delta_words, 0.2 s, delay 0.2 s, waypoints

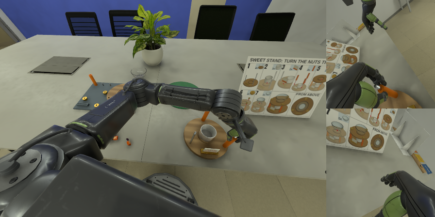R 572 394 100, 0 100 -1, 77 0 64, 96, tips 15 -12 123, 21 106 124, 4 106 125, -13 107 122, -28 104 102. L 277 408 183, 3 100 1, -100 3 -2, 11, tips 15 -34 124, 24 -60 125, 7 -61 125, -10 -43 56, -22 -42 51. Base. Head 20 50. Camera 509, 0 77 64, 100 0 0

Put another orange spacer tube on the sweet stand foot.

R right 0 tipleft 1t500500500 L right 0 tipaway 0 open 3t500502500i500498500m500498500r500500500l501501501 B500500500 E500498
